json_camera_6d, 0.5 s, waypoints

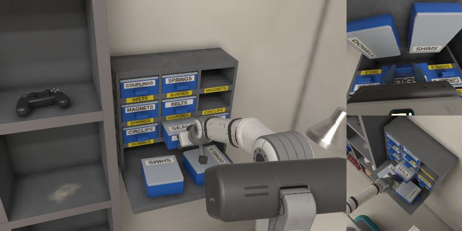R 52 110 1197, -24 32 92, -95 14 -29, 44. Base. Camera 868, 3 -86 -51
{"arm": {"position": [0.052, 0.110, 1.197], "rotation": [0.218, 0.937, -0.271, -0.947, 0.136, -0.292], "gripper": 0.044}, "base": [0.000, 0.000, 0.000]}

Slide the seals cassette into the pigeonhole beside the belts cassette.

{"arm": {"position": [0.024, 0.067, 1.268], "rotation": [0.214, 0.939, -0.268, -0.946, 0.131, -0.296], "gripper": 0.063}, "base": [0.000, 0.000, 0.000]}
